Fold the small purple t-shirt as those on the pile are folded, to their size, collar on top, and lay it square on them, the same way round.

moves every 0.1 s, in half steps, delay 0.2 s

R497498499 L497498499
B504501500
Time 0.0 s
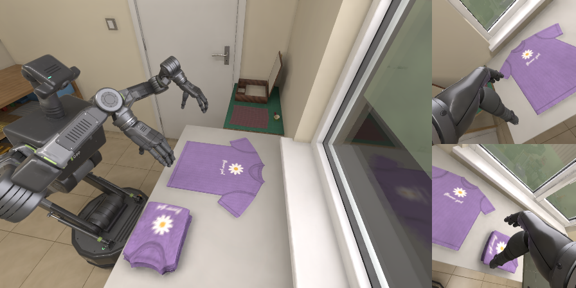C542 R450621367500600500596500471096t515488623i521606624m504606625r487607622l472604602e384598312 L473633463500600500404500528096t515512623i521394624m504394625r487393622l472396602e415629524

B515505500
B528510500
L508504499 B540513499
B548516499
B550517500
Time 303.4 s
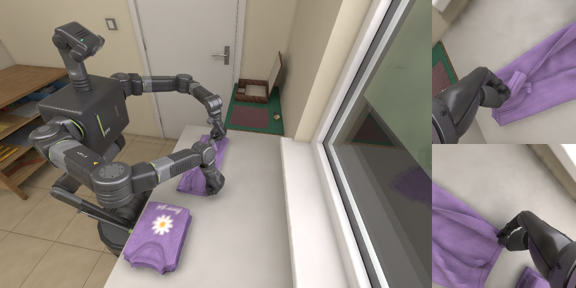C542 R494681378460591509589541480000t515541625i522550626m507552626r487547621l473549610e431609328 L497676452454588508413453515000t513459624i522451625m504451626r488453621l472451609e454624518

R502490499499500494500 L515474494499502492500
R504488500499502492500 L519470489498502490500
R506488499499502492500 L525466487497502488500
R509488496498500490500 L531464486496502486500
R509490496497500488500 L536468486497504484500
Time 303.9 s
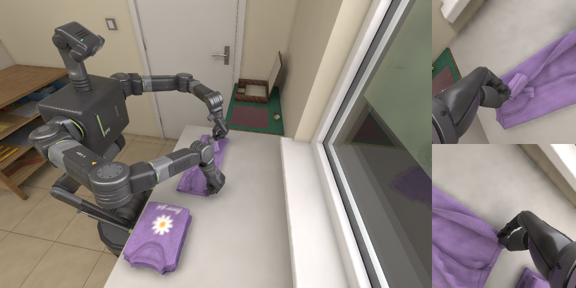C542 R495679378464593509591537479000t515540625i522550626m507552626r487547621l473549610e431609328 L501670450459591508411458517000t513459624i522451625m504451626r488453621l472451609e455622517

R510490498497500488500 L537476486497504484500
R513492499499500487500 L539478485495504485500
R514492496498500486500 L542480486495504483500
R513494494496500486500 L544484485496506482500e505494487
R514494496496500486500 L544488485496506482500e506492484
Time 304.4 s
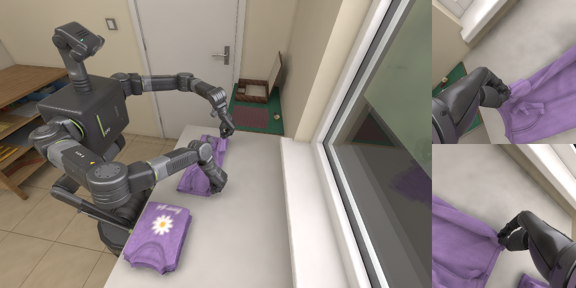C542 R499677377476597506594525478000t515540625i522550626m507552626r487547621l473549610e430607326 L514663446474596505406473522000t513459624i522451625m504451626r488453621l472451609e457619513

R515496495496500486500 L544494485495504485500
R514500496497500488500 L543500488495504485500
R514504496498500490500 L541512489496506486500
R512506497498500490500 L542518490496506486500
R512506497498500490500 L535522491497504488500
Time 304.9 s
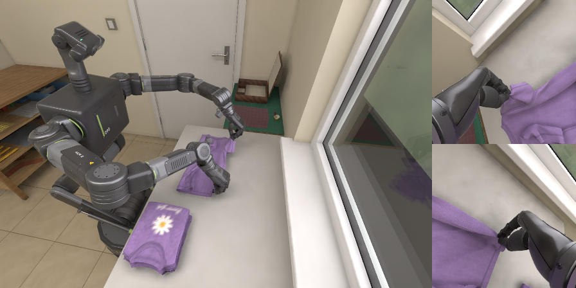C542 R504677376486599504596514478000t515540625i522550626m507552626r487547621l473549610e430607326 L525663443487599504405486527000t513459624i522451625m504451626r488453621l472451609e458619510

R510506498499500492500 L529522492498502490500
R505506498499502494500 L522520495498502495500
R504504498 L514514498498502496500
R500500500499500498500 L505506498
L500500500
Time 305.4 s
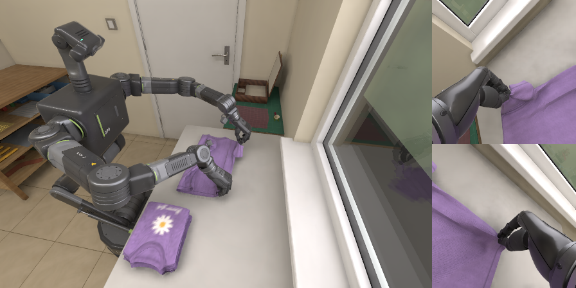C542 R507680375493600502597508477000t515540625i522550626m507552626r487547621l473549610e430609327 L535669441494600502405494531000t513459624i522451625m504451626r488453621l472451609e459623505

L498498501499500498500
L498496501
hold
hold
hold
hold
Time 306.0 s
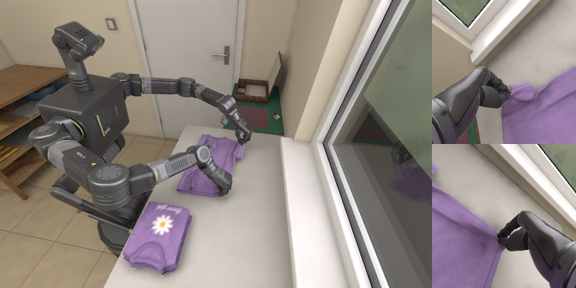C542 R507679375493600502597507477000t515540625i522550626m507552626r487547621l473549610e430609327 L535670441495600501405495531000t513459624i522451625m504451626r488453621l472451609e459623505

L494492501
R496496502501500502500 L487488501501500502500
R493492503500500504500 L481482502502498504500
R489490505501500506500 L475478502502498505500
R486492504501500508500 L467478506503496507500
R486494504502500510500 L464482507502494510500
R486496504503500512500 L459484507504494514500
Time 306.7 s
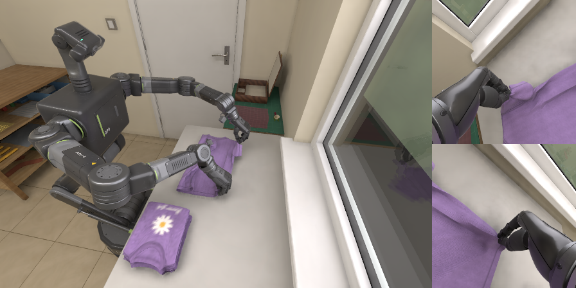C542 R506679376490600502597510477000t515540625i522550626m507552626r487547621l473549610e430608327 L531667441493600502405492530000t513459624i522451625m504451626r488453621l472451609e459622506

R485496505503500512500 L459488507505494515500e502484504
R485496505503500512500 L459492507505494515500
R485498505504500514500 L459496507505494517500i496526486
R487500506504498514500 L459502507505494517500
R488502503503500512500 L461508506503496516500t508457473
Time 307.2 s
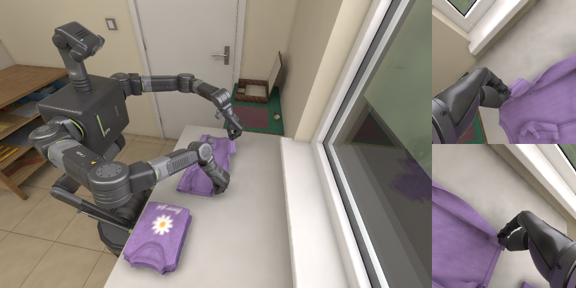C542 R502678377479598505595522478000t515540625i522550626m507552626r487547621l473549610e431608328 L520663443479598505405479524000t513459624i522451625m504451626r488453621l472451609e459618509

R488502503503500512500 L459514507502496514500
R488504503503500512500 L462518508504496514500
R489504505502500510500 L466522506504496514500
R492504501501500508500 L472520506503498512500
R494504501501500506500 L477516503501498508500
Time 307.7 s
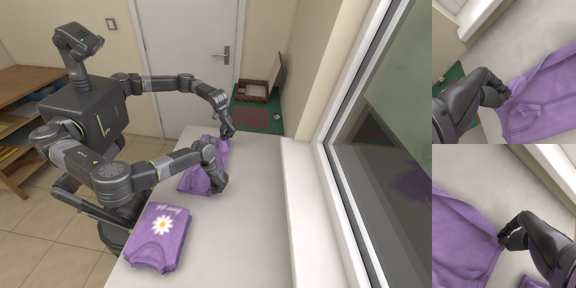C542 R498679378468594508592533479000t515541625i522550626m507552626r487547621l473549610e432609329 L509667445466594507408465519000t513459624i522452625m504451626r488453621l472451609e458620511

R494504501502500504500 L484512503501498506500
R496500500501500502500 L492506501
L496500500
hold
hold
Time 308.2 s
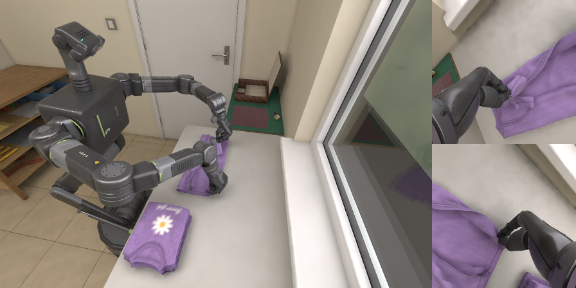C542 R497680379464593508590537479000t515541625i522550626m507552626r487547621l473549610e432610329 L505671446460591507410459517000t513459624i522452625m504451626r488453621l472451609e457622512

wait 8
R498498501498500496500 L496498502499500494500
R496496500498502490500 L495498502500502489500
R491496500497504484500 L490500502497502484500
R491494500495504478500e488486483 L488500503495500478500
R490494502492506473500 L486500504494500472500
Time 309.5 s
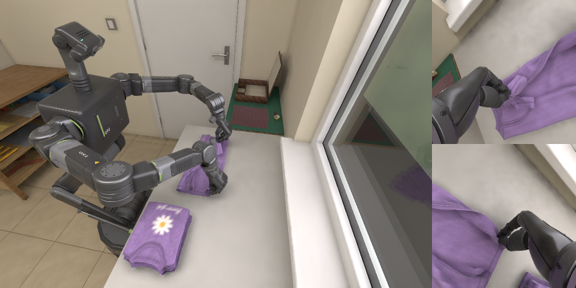C542 R497680378468595508592533478000t515541625i522550626m507552626r487547621l473549610e431609327 L505671446465593507408464518000t513459624i522452625m504451626r488453621l472451609e456622515

R490496502492506471500 L485502505493500470500e480504539
R488496503492506471500 L485502505493502470500
R487496501492506471500 L486502504493502468500
R487498501490506472500 L486504504493500468500
R488498503489506470500 L485504505493500468500
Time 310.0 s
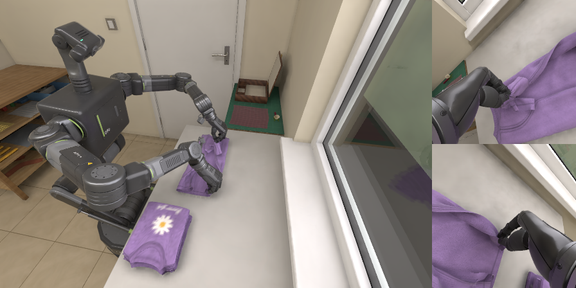C542 R496679379493600502596507472000t515540625i522550626m507552626r487547621l473549610e428607324 L502672447491600502403491520000t513459624i522452625m504451626r488453621l472451609e450625525

R488498503489506470500 L486502504494500467500
R488498503490506472500 L486504504494502467500
R490498502490506472500 L486506504493502468500
R487500501489506470500 L486506504493500468500
R488500503489506470500 L488504503493500468500e479522518
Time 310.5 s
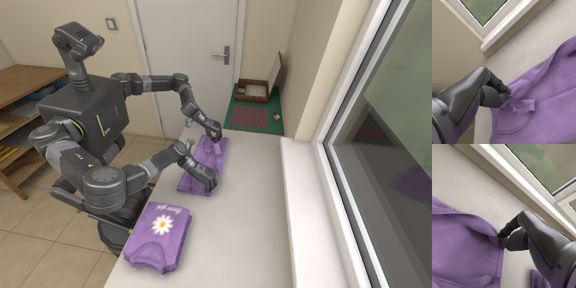C542 R494679379520598492592478467000t515540625i522550626m507552626r487547621l473549610e428610324 L500673448521598496404521521000t513459624i522452625m504451626r488453621l472451609e444630532

R488500503490506472500e516514521 L488506503493502468500e479522516
R488500503488506473500e527484541 L488506503493502468500e478526514
R488500503488506473500e539452564 L488506503493500468500
R490500502489506474500e539452573 L490506502493500470500
R491500500490506478500e531470565 L492504501494502476500
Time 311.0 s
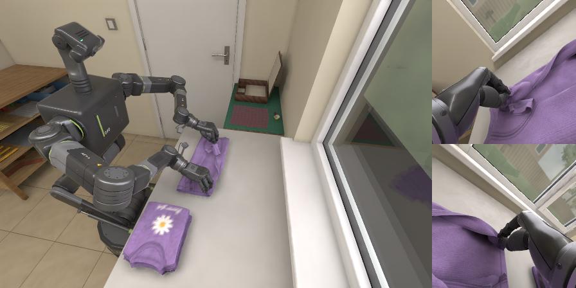C542 R492679379545588481581452466000t515540625i522550626m507552626r487547621l473549610e434608333 L498675448548587490415549519000t513459624i522452625m504451626r488453621l472451609e438637536

R493498499493506484500e521486548 L494502501496502482500
R496500500493504490500e514496531 L493504499496500486500
R497498499
hold
R497498499500500500500
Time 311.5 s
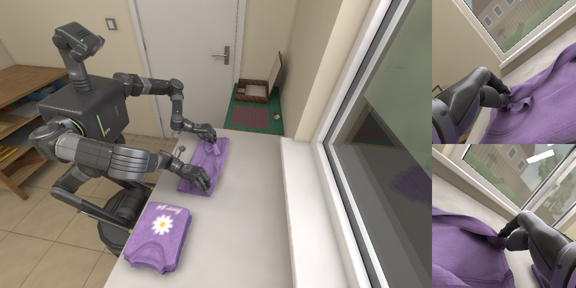C542 R491679380557578473571437467000t515540625i522550626m507552626r487547621l473549610e439604344 L497676448563577486425564517000t513459624i522452625m504451626r488453621l472451609e435642537

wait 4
L499498498
hold
hold
hold
R493498499503500501500t506541476i496478488m498488493r500502501l499502500 L493494499501500502500t508462478i497521488m502512492r499498501l500498501
R487496499504498505500t503519490i498494496m497499497r500510501l499507500 L489492500502500505500t504483492i499504497m501498497r499491501l498492501
R484494498504498509500t501492499i500516501m497515500r500519501l498519501 L487492501504500509500t503510500i500484501m501485500r499481501l498480501
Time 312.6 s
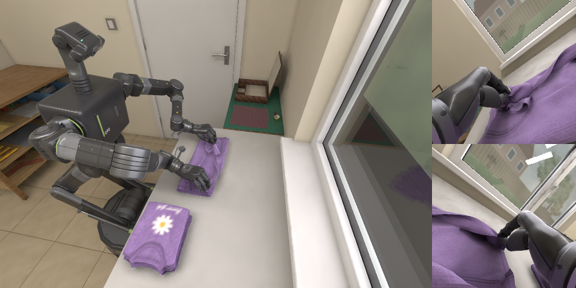C542 R491679380556578474571438467000t515540625i522550626m508552626r487547621l473549610e439604344 L497676448562577486425564517000t513459624i522452625m503451626r488452621l472450609e435641537

R482494499506496513500t500481500i500519501m496515500r500521500l499521500 L487492499504500514500t502521501i499479500m500480500r500479500l500480500
R485496500508496514500t501477501i499521499m498518500l501516499 L487492499504500518500t503525502i499479499m501483499l501487499
R487494499510496517500t500485501i499511499m499510500r500508499l501509499 L489492500504500520500t501515501i499488499m501489499r501492499l501493499
R491494500508494518500t500496500i499503499m500504500 L492494501506500519500t500504500i500496500m501496500l501496499
R491494500508494518500l500502500 L494494501506500519500i500500501
